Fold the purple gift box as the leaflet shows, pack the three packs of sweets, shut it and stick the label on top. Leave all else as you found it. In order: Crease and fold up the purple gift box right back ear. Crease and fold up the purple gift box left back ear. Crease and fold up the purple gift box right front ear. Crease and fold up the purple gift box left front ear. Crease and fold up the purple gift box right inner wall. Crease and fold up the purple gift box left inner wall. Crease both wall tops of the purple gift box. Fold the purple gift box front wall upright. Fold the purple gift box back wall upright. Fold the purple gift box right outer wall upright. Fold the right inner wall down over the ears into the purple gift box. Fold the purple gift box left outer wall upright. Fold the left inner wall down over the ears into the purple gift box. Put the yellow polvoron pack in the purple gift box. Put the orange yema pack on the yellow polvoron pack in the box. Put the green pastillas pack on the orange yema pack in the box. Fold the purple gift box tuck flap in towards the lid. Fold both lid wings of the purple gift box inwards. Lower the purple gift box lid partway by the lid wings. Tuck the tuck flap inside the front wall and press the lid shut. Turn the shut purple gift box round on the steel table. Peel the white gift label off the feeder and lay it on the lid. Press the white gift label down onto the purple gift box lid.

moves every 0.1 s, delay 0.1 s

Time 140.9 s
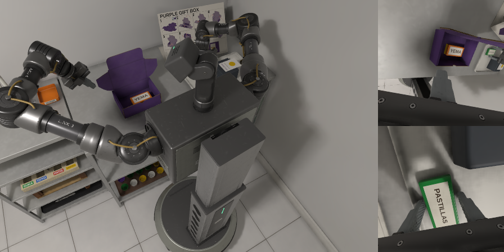C555 R522775539500600500557500418066e574682518 L395718453542587527574450546000e369656370

R500500500500500500496
hold
R500499499500500500497
hold
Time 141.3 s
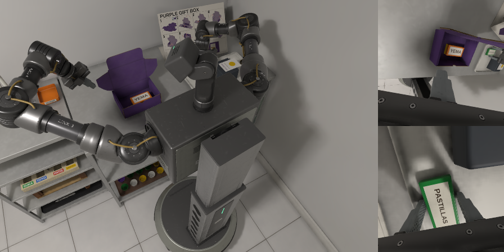C555 R522775540500600500557500418059e574682518 L395718453542587526574450546000e369656370

R500500500500500500497
R500500500
R500500500500500500497
hold
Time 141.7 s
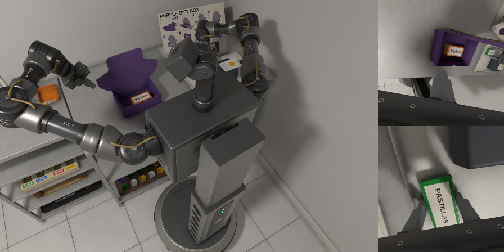C555 R522775539500600500557500418054e574682518 L395718453542587526574450546000e369656370

hold
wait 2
R500483500
R498466498e501476497
R488454490500501500500e494462495
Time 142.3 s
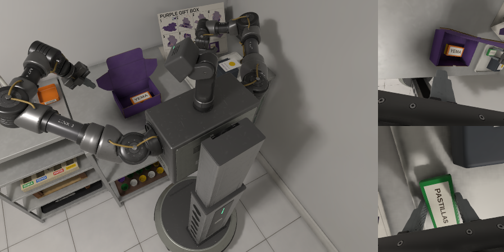C555 R522771540500600500557500418054e574681518 L395718453542587526574450546000e369656370

R477451479e486459494
R463459469500502500500e474462494
R455471461e465473495
R451482457499502499500e459485496
